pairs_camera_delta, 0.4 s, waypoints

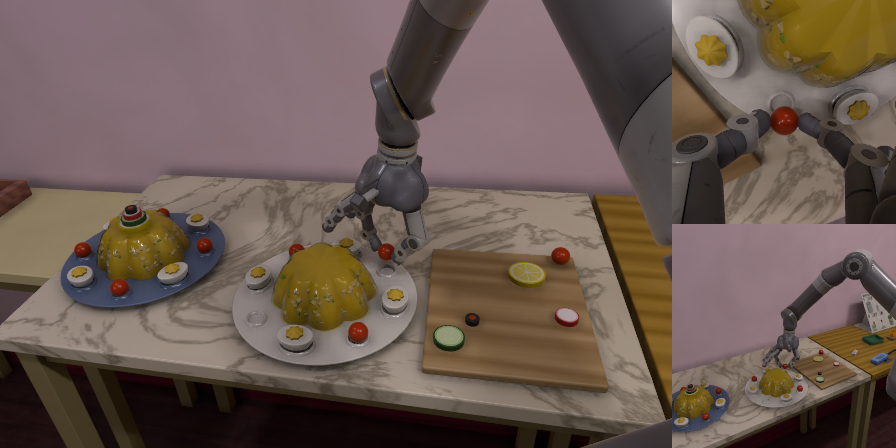R 88 38 912, -2 80 60, -74 -42 53, 26, tips 0 -25 176, 30 111 168, 0 24 178, -30 110 168. Base. Camera 592, -7 -84 -53

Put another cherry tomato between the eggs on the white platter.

position x=+1 y=+17 z=+11 rotation rx=+0.0 ry=-0.1 rz=+0.0 grip=-15 thumb thumb_x=+0 thumb_y=+2 thumb_z=-1 index index_x=+0 index_y=+1 index_z=+0 middle middle_x=+0 middle_y=-5 middle_z=-1 ring ring_x=+0 ring_y=+1 ring_z=+0 | base forward=+0 left=+0 turn_left=+0.0
